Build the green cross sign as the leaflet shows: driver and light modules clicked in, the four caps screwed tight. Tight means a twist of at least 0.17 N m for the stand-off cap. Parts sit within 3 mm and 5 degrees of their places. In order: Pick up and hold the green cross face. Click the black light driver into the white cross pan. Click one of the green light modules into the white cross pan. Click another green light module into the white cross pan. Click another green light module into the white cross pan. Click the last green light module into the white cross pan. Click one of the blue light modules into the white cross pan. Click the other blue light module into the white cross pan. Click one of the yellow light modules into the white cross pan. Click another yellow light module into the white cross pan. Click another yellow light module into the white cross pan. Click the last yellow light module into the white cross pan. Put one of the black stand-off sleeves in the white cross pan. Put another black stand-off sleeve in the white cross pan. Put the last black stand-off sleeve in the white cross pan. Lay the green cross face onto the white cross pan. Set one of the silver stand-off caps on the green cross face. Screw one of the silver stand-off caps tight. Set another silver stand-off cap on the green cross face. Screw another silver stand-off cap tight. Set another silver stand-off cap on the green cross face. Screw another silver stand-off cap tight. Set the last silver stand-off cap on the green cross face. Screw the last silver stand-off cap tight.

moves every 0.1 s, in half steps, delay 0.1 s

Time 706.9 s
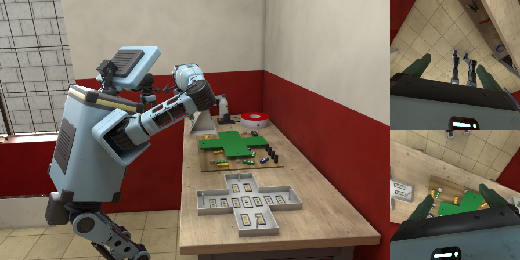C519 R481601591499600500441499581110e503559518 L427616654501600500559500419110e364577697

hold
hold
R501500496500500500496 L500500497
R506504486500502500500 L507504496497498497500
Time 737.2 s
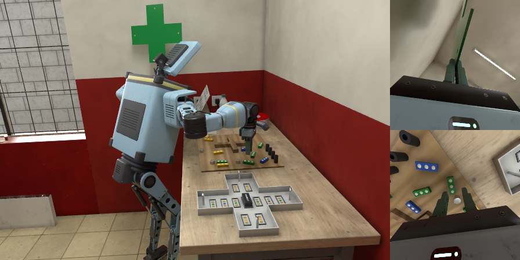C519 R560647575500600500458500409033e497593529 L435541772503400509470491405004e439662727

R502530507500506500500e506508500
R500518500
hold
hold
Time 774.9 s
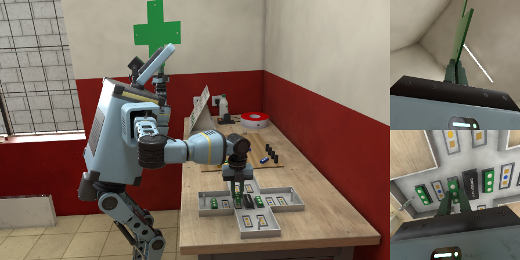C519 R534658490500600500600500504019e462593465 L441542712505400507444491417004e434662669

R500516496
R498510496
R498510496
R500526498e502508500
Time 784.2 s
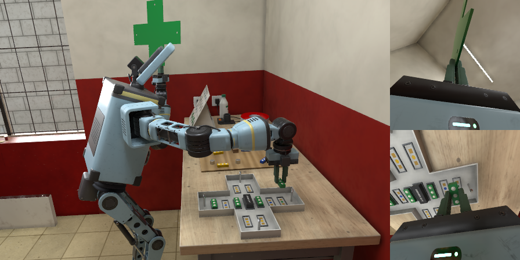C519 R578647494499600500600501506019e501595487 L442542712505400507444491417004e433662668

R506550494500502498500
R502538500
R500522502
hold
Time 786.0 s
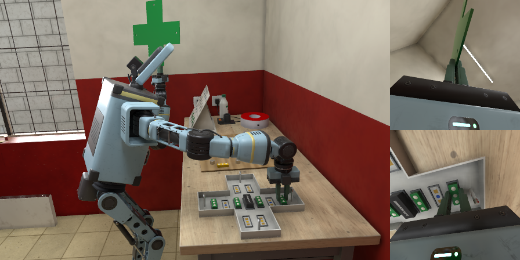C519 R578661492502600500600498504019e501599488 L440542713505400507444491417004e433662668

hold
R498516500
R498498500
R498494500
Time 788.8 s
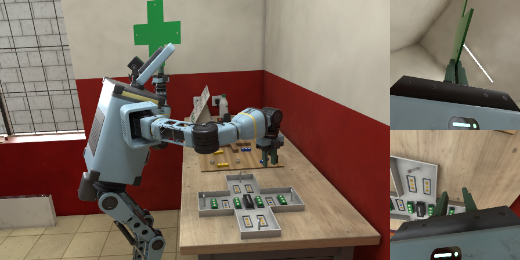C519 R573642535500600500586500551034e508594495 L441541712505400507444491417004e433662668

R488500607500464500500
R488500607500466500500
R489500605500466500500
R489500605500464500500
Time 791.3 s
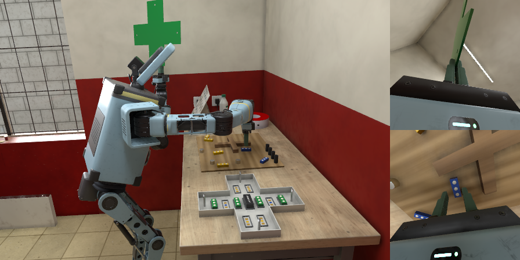C519 R563652618500600500510500600034e525598550 L441542712505400507444491417004e433662669

R502524502500498500500
R502530502
R500530500
R500524500
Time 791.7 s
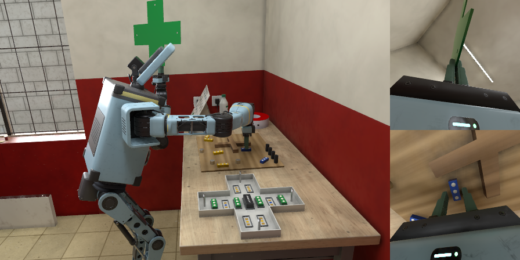C519 R563658618500600500509500600034e525601551 L442542712505400507444491417004e433662669

R500514500
R500504500
hold
R500498500500500498466
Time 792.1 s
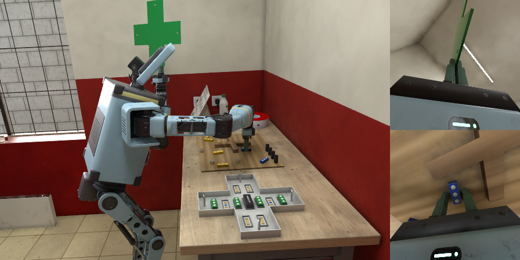C519 R563660618500600500509500600034e524602551 L442542712505400507444491417004e434662669

R500500500
hold
hold
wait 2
R500482498
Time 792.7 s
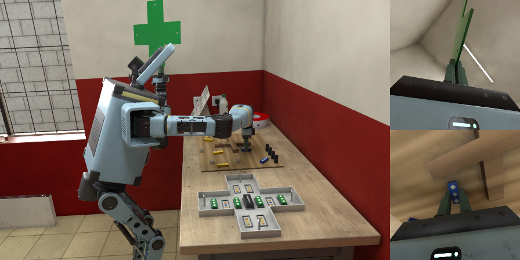C519 R563660618500600500509500600019e525602551 L441542712505400507444491417004e433662669

R500462498
R500440496500502500500
R497430490500504502500
R490428473500510500500
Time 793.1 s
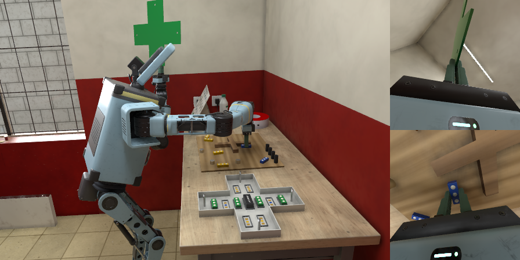C519 R563651617500600500509500600019e525597549 L442542712505400507444491417004e433662669

R483442451500516500500
R477466426500522500500
R472484408500528502500e489490401
R467494399500532502500
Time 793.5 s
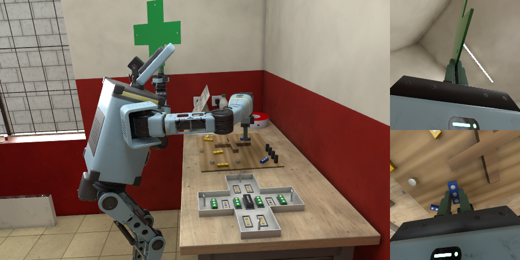C519 R559640605501600500523500597019e524593533 L442542712505400507444491417004e433662669

R465498395500534500500
R465502393500536500500
R465500393500536502500
R465500393500534502500
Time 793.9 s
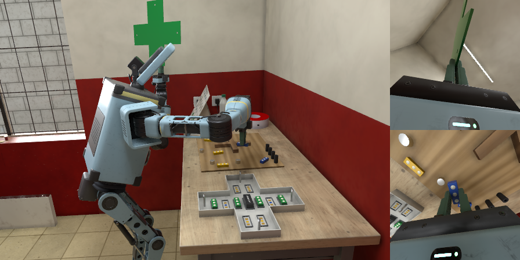C519 R552640582501600500547499588019e517593510 L442542712505400507444491417004e433662669

R467500393500534500500
R465500393500534500500
R465500393498534502500
R465500395498534502500
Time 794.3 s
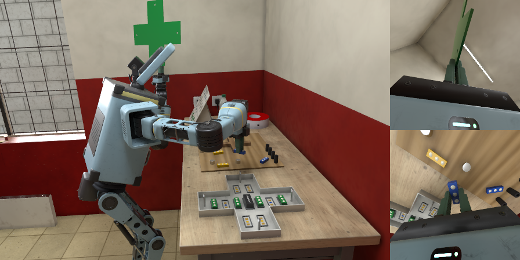C519 R545640559501600501568499573019e504594490 L442542712505400507444491417004e433662669

R465500395500534500500
R465500393500534500500
R465500393500534500500
R467500395500534500500
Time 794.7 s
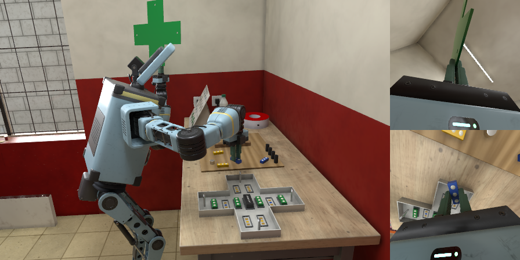C519 R538640536500600500585500553019e486594475 L442542712505400507444491417004e433662669

R467500395500534500500
R465500393500534502500e411502460
R465500395500532502500e414506468
R467502397498532500500e416506474
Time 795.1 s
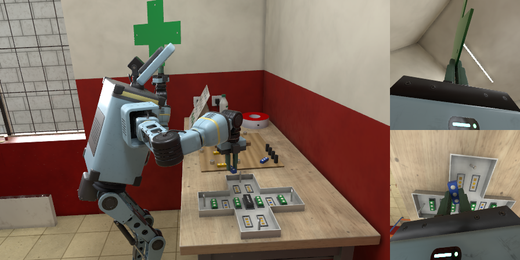C519 R530640513500600501595500530019e466594466 L442542712505400507444491417004e433662669

R469508402498532500500e421502480
R474522420500526500500e437502488
R480536438500520500500
R489552461498512500500
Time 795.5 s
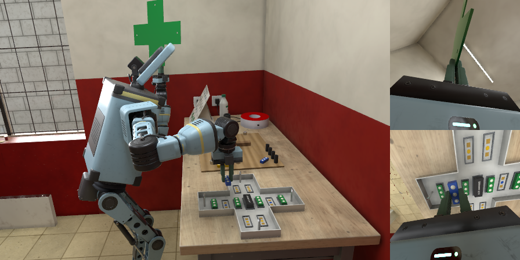C519 R524643494500600501600499509019e452594463 L441542712505400507444491417004e433662669

R495558482498506500500
R498550494500502500500
R500536500
R500520500
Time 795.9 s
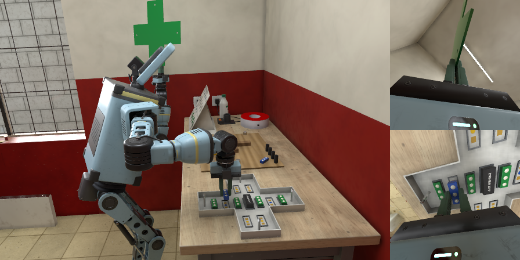C519 R523654490500600500600500504019e451593462 L442542712505400507444491417004e433662668

hold
hold
hold
hold
R500512500e500508500
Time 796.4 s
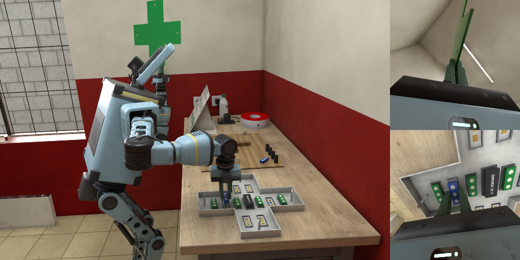C519 R523656490500600500600500505019e451593462 L442542712505400507444491417004e433662668

R500524500
R500520498
R500512494
R500510494
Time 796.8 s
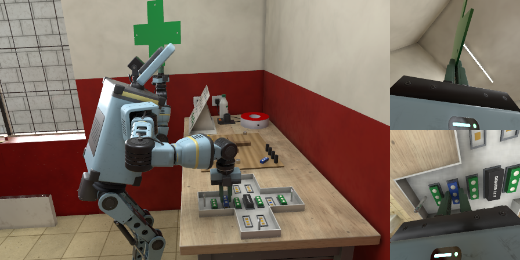C519 R523660489500600500600500505019e451594462 L442542712505400507444491417004e434662669

R500512496
R500522500
R500532500
R500530500
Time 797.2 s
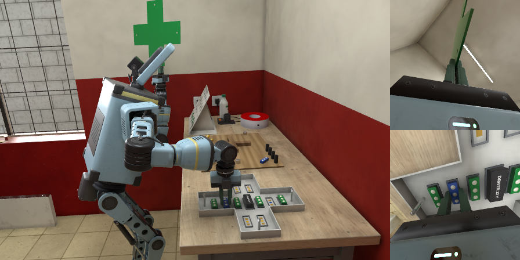C519 R523661489501600500600499504019e452594463 L441542713505400507444491417004e434662669

hold
R500530500
hold
R500528500
R500512500
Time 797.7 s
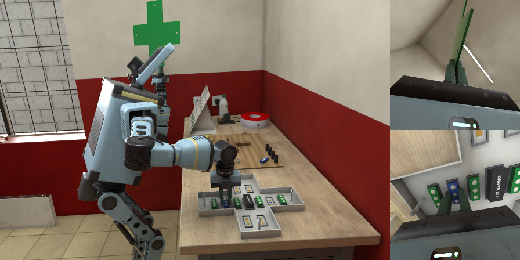C519 R523661489501600500600499504019e452594463 L441542713505400508444491417004e433662668

R500498500
R500494500
hold
hold
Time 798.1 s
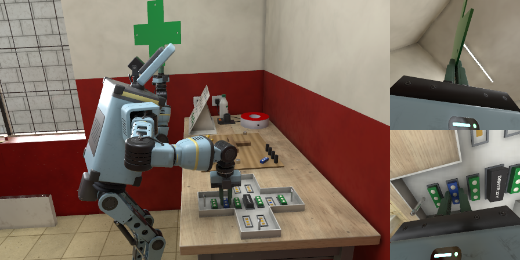C519 R523661489501600500600499505019e451594463 L442542712505400507444491417004e434662669

hold
R500494502500500502510
R500494500500500502509
R498496500
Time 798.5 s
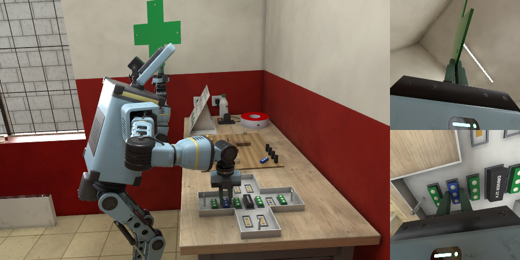C519 R523661489500600500600500505028e451594463 L441541712505400507444491417004e434662669

hold
hold
hold
R500484500e498506500
R500464500e496506500
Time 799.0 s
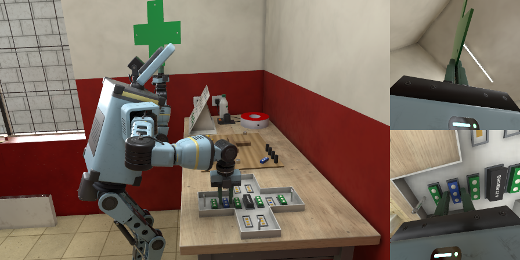C519 R523659489500600500600500505028e451594463 L442542712505400507444491417004e434662669

R502444504e500502500
R505434510500502500500e506500500
R516438525500506500500
R527450542500512500500
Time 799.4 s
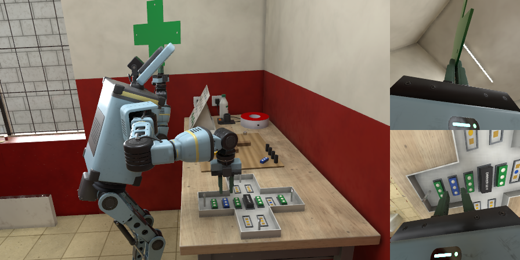C519 R525646492500600500600500503028e453594463 L441542712505400507444491417004e434662669

R542466563500516500500
R551484578500520500503
R556496586500522500500
R558500588500522500505
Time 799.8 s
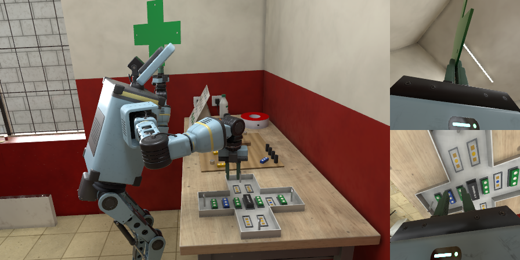C519 R535642508500600500599500488031e469593467 L442542712505400507444491417004e434662669

R560502590500522500500
R560500590500522498500
R558500590500524498500
R558500590500524498500
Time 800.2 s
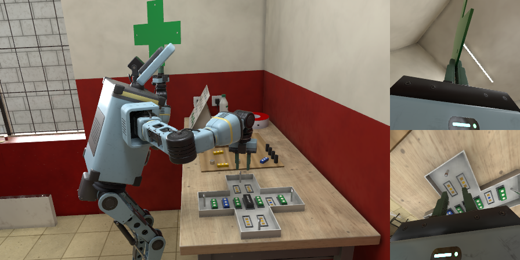C519 R547642528500600500596500471034e489594477 L442542712505400507444491417004e434662669

R560500590502522500500e580496564
R558500590502522500500
R560498590500524498500
R558502590500522498500
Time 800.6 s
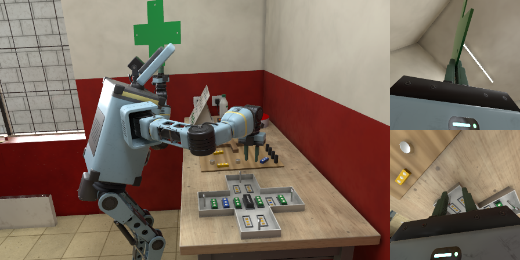C519 R560642547500600500589500455034e506594493 L442542712505400507444491417004e434662669

R558502590500522498500
R558502590500522500500
R556502588500522500500
R552506582500522498500
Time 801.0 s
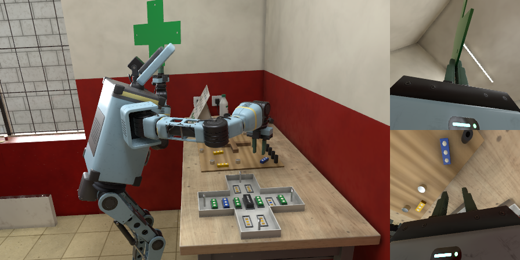C519 R572642567499600500581501441034e518594513 L442542712505400507444491417004e434662669

R543512567500518498500
R535520551500512498500
R522522532500508498500
R511522515
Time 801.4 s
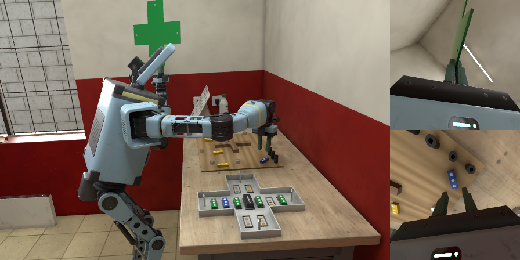C519 R580646579500600500574500433034e523595527 L442542712505400507444491417004e434662669

R504514504
hold
hold
hold
hold
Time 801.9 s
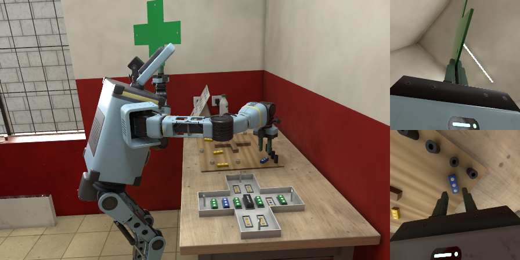C519 R580648580500600500574499432034e523596528 L442542712505400507444491417004e434662669

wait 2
R500512500
R500526502
R500542504
R500548504
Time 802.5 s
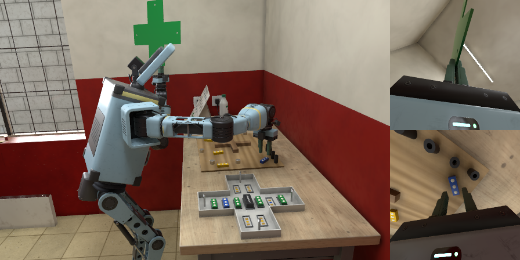C519 R580653580500600500574500432034e523598528 L442542712505400507444491417004e434662669

R500544502
R500532500
R500518500
hold
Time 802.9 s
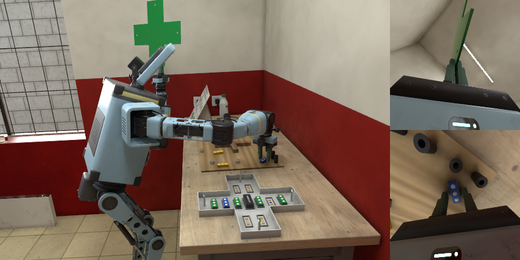C519 R580660580500600500574500432034e523601528 L442542712505400507444491417004e434662669

R500500500
R500498498502500500466
hold
R500500500
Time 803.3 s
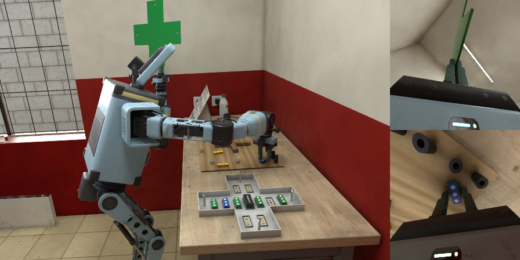C519 R580660580500600501574500432020e523602528 L442542712505400507444491417004e434662669

hold
hold
hold
R500484500
R500466498
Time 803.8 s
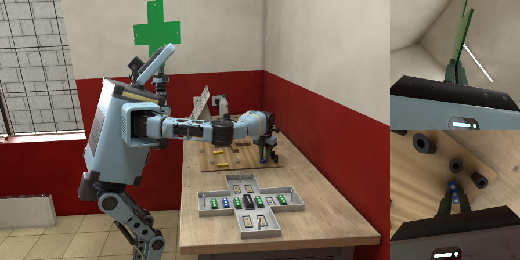C519 R580660580500600500574500432019e523601528 L442542712505400507444491417004e434662669

R500444496e502468498
R499434492498498502500
R496432476500494502500
R491442457500488500500
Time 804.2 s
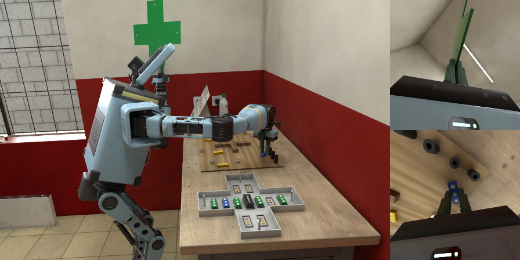C519 R580647579500600500575500433019e523595526 L441542712505400507444491417004e434662668

R489460433500484500500
R488478417500480500500
R485492405500476500500
R483498399500474500500
